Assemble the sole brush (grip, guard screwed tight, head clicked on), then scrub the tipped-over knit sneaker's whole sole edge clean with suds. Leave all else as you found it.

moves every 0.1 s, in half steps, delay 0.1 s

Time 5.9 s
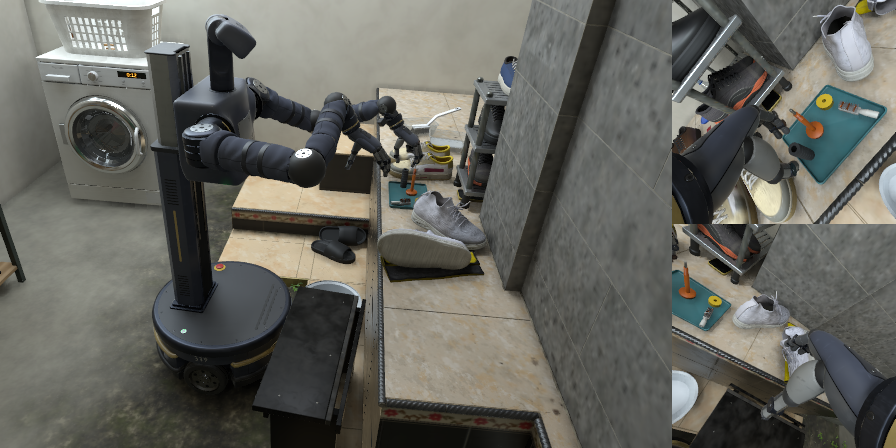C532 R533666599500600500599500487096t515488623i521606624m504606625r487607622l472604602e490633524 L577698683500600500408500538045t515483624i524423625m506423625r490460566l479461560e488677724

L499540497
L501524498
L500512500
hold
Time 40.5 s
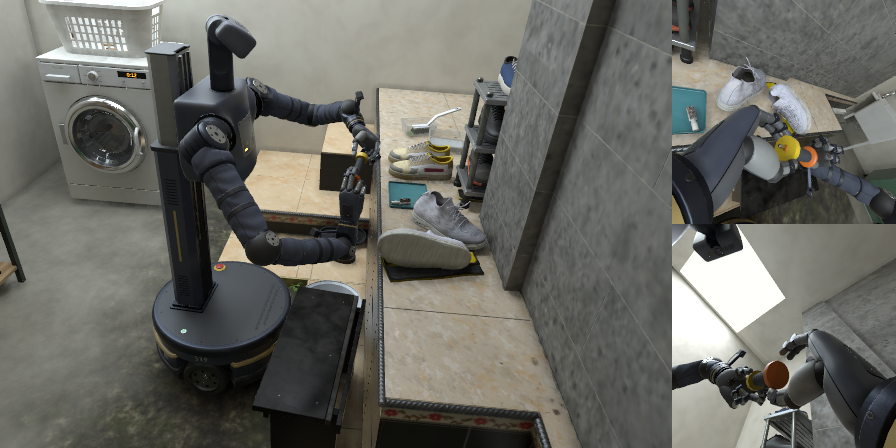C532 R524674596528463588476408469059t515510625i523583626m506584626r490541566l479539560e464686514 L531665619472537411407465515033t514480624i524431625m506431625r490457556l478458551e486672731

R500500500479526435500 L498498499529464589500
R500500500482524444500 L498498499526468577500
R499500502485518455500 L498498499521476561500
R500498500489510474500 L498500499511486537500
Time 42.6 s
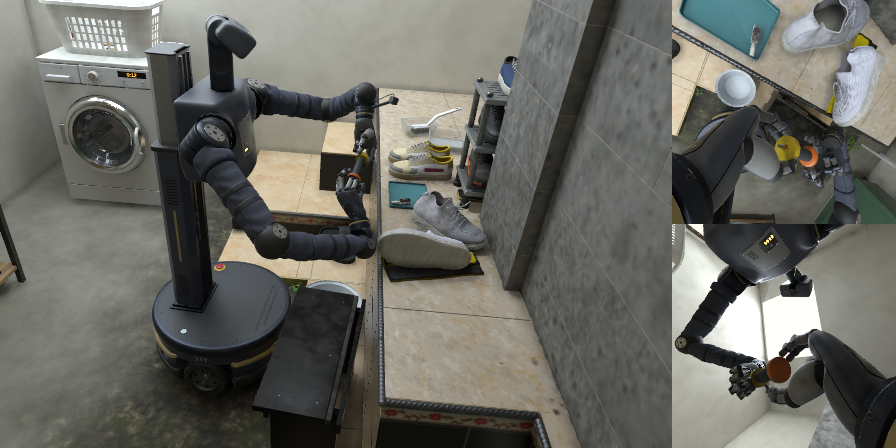C532 R524675596528463588424436497050t515514625i523580626m506579626r490541566l479539560e469682515 L531665619472538412463411474033t515480624i524431625m506431625r490457556l478458551e500662718

Rt500504500i500494500m500495500
Rt500504500i500494500m500495500
Rt500504500i500498500m500494500
Rt500499500m500494500
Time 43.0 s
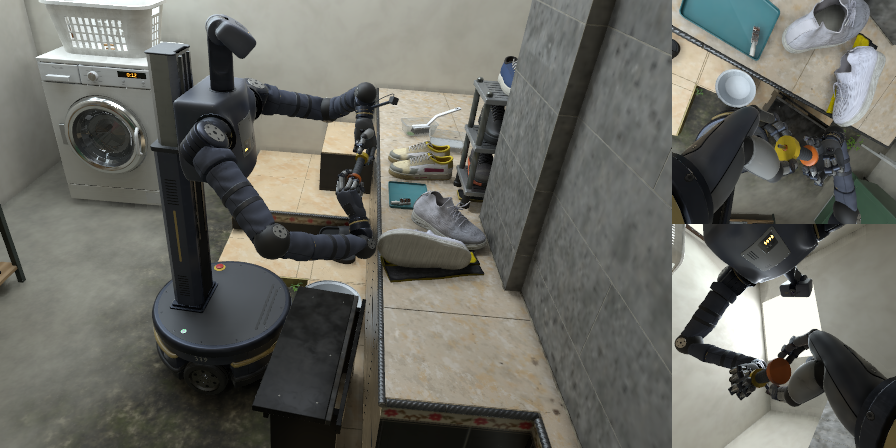C532 R524675597528463588424436497041t515518625i523574626m506573626r490541566l479539560e469682515 L531665619472538412463411474033t515480624i524431625m506431625r490457556l478458551e500662718

Rt501511498i500492498m500495498r500500499l500500499
Rt501521495i499487497m500492496r500500497l501500497
Ri499489498m500493497
R500498500501498503500t502522495i499488498m500491497r500500497 L500498500497502497500
R499496497505494516500i499488497r500500497l501500497 L500498500492510479500
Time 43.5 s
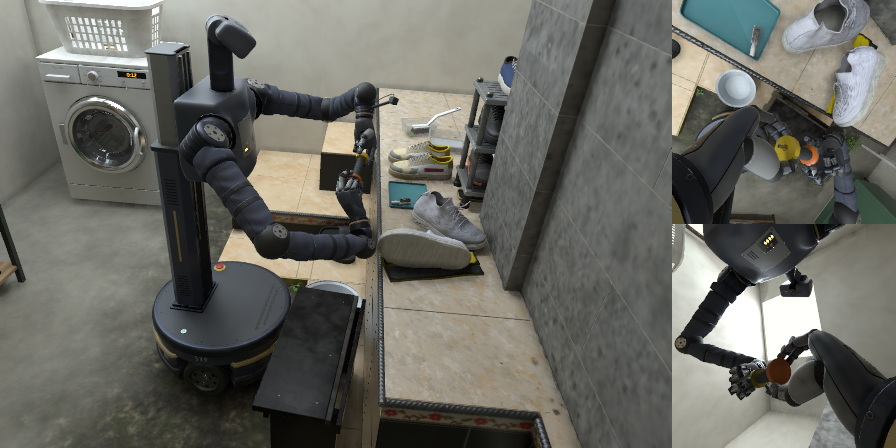C532 R524675597528463588424436497037t515520624i524572625m506571625r490541563l479539557e469682515 L531665619472538412463411474033t515480624i524431625m506431625r490457556l478458551e500662718

R499492497511486533500 L500500500485518455500
R498494499516478549500r499500497e490510499 L500500500477528434500
R498496499521474561500r499500497l500500498 L499498502473534418500
R500498500521474565500t503525494i498487497m500490497l500500498 L499500502473536412500
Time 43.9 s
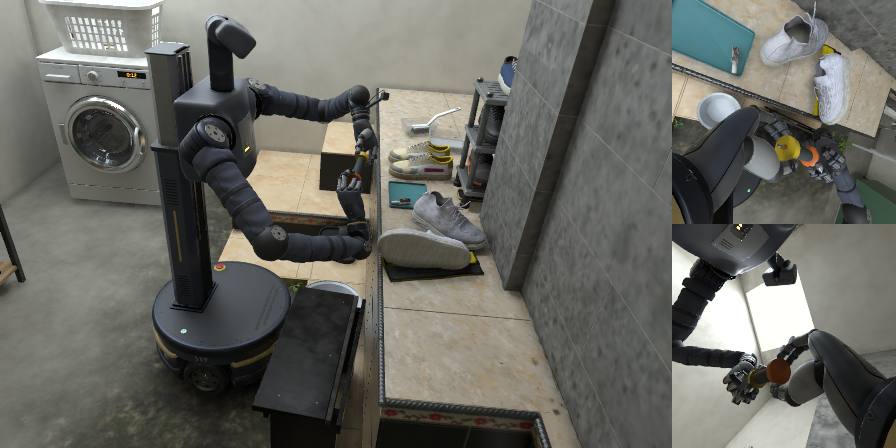C532 R524674596528463589441420485036t515520624i525572625m506570625r490540560l480539555e468683515 L531665619472537411435425489033t515480624i524431625m506432625r490457556l478458551e495666723

R500500500521472565500t503528492i497485496m500489496r500501498l500501498 L500500500473538412500
R500500500522474562500t504531491i497484496m500487496e478508489 L500500500473536418500
R500500500520476557500r500501499l500501499 L500502500474532423500e456522528
R501498498517478552500r500501499l500501499 L499502502476528430500
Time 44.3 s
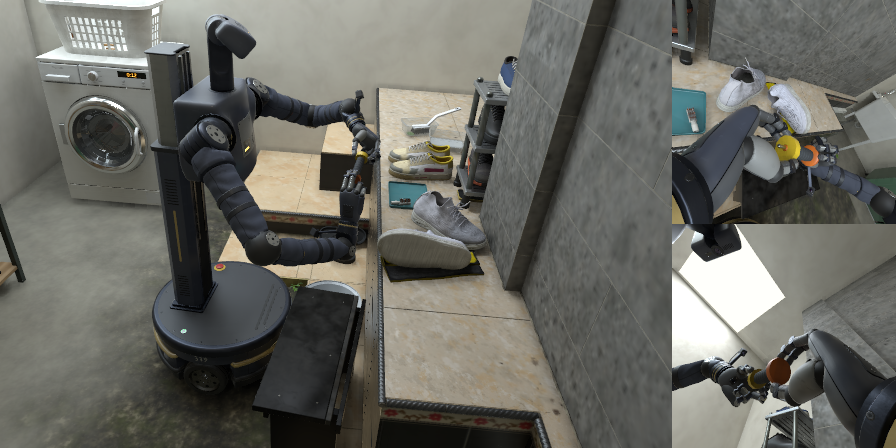C532 R524674596528463589490407465036t515521624i524572625m506570625r490541557l479540552e463686514 L531665619471538412405481523033t515480624i524431625m506432625r490457556l478458551e483675731

R501498498517482547500m500488495 L500502500478526438500e471546493
R500500500516484543500 L502502501480524443500e471582457
R501500498516482543500r499501499l500501499 L502502501481526441500e470612421
R501500498517480547500 L500502500478528436500e472620388
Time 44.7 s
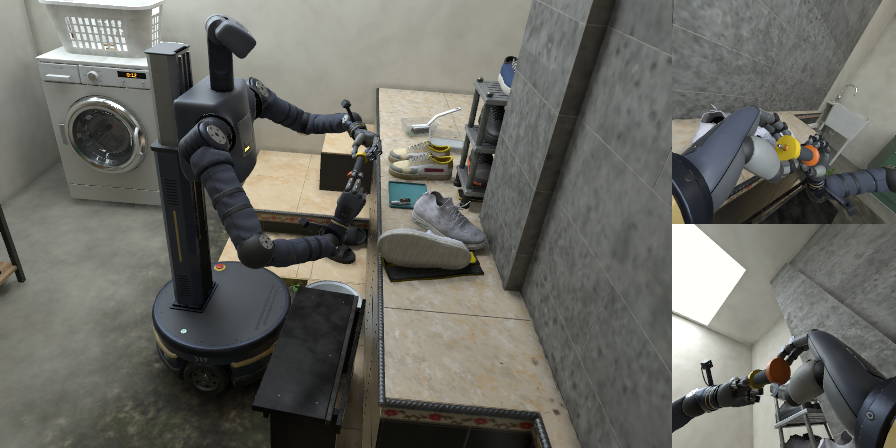C532 R524674596528463589529415456035t515520624i524572625m506570625r490542557l478541552e459686510 L531665619472537412414532540033t516480624i524431625m506431625r490457556l478458551e477685729

R501500498517480552500 L500502500477528432500e483600375
R499500497520478557500 L500502500476532423500i498516495m500518492
R499498497521476561500 L497502501474538416500
R501498498521474565500 L497500501471538411500
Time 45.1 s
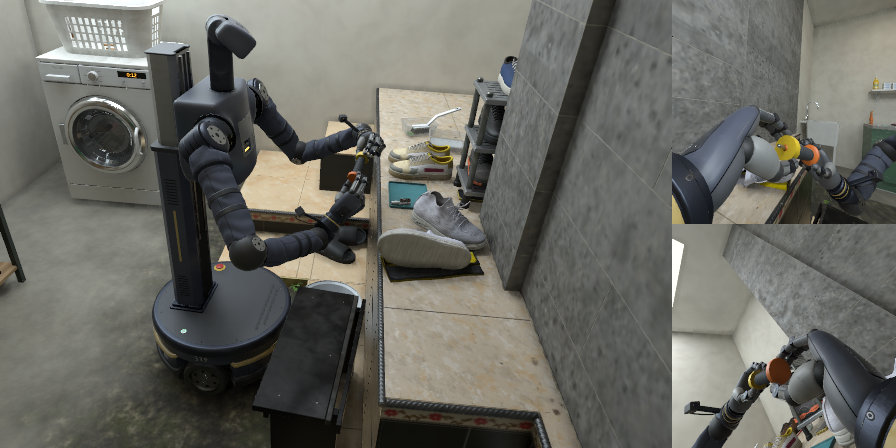C532 R524675596528463589566440455035t515520624i524572625m506570625r489542556l478542551e454685506 L531665619473537411452575546033t516480624i524431625m506431625r490457556l478458551e474705705

R501498498521474565500e479468468 L499500502471538411500
R501500498521474565500 L500500500474538410500
R501500498521474565500 L497500501473538412500e568450458
R499498497518478556500 L497500501478534424500
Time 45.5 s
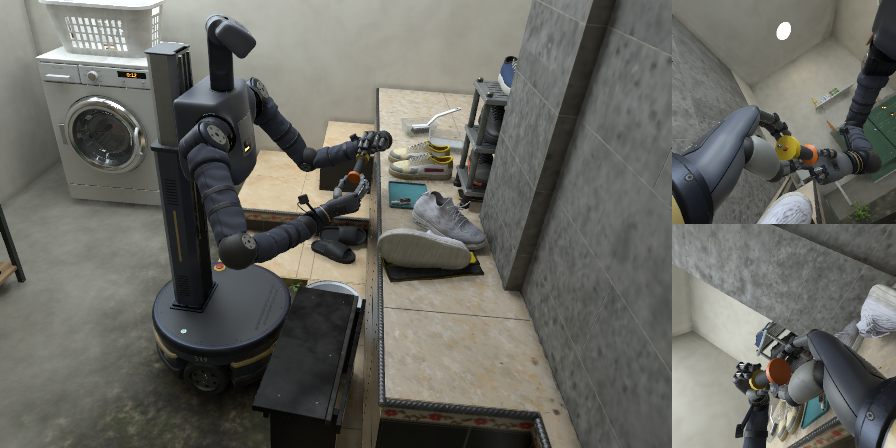C532 R524675597528463589593487466035t514520624i524572625m506570625r489542556l478542551e449679499 L531665619473537411522592531033t515480624i524431625m506432625r490457556l478458551e485702689

R499498497513482544500t504525493i498487497m500490497 L499500502483526440500e548452494
R501500498509490526500t502510498i499495499m500496499 L499500502490514465500
Rt500499500i500501500m500501500
Rt500498500i500502500m500502500
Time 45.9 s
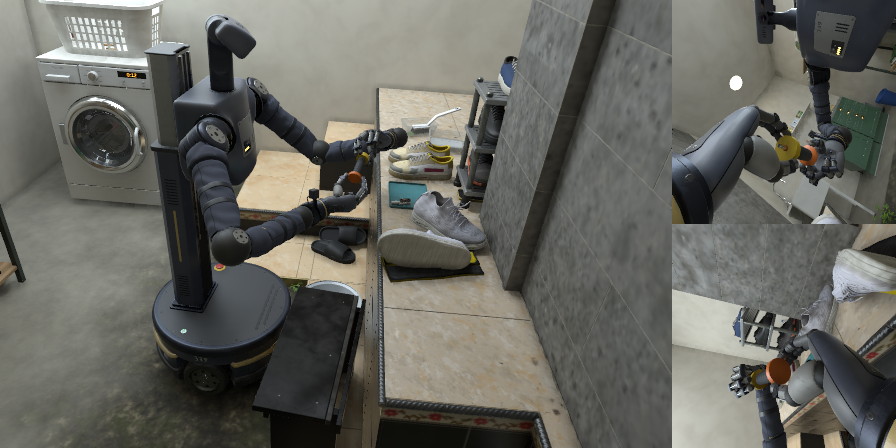C532 R524675597528462588595522480036t515520624i524572626m506570625r489542556l478542551e447673495 L530665619472536411565576511033t516480625i524431625m506432625r490457556l478458551e495693686

Rt500497500i500503500m500503500 L500498500503500499500
R501498498t500496500i500503500m500503500
Rt500491500i500509500m500511500r500498503l500499501 L500500500
Rr500498506l501498505
